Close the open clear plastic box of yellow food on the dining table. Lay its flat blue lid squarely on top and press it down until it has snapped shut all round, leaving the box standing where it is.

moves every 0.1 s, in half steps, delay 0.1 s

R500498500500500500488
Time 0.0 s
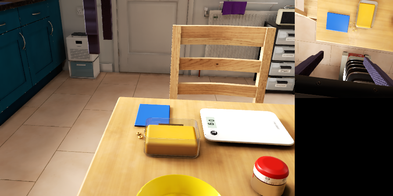C526 R473545417501600501491501400128

R505504503500490500500
R515514506500476500500
R527526509500466500500
R538536513500460500500
R545542515500458500500
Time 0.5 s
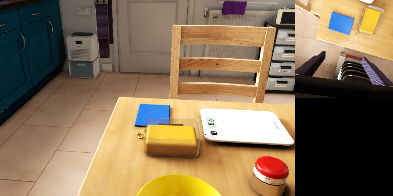C526 R478550419500600500512500401116

R545544515500458500500
R545544515500458500500
R547546516502458499500
R547544516502458499500
R545544515502460499500
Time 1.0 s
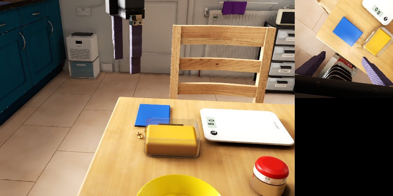C526 R490562423499600501548501412116

R544544516500460500500
R543546515499458498500
R540548514500458497500
R537552511502458499500
R534556511500458500500
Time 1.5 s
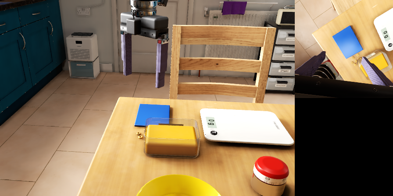C526 R501574426499600500576501435116

R529558510500458500500
R520560509502460499500
R517560505502460499500
R511558504502460499500
R507550502500460500500
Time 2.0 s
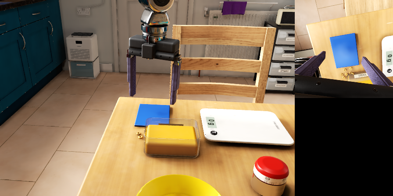C526 R506590428499600500594501467116

R503540500499462498500
R500528500499466498500
R498516501502476499500
hold
hold
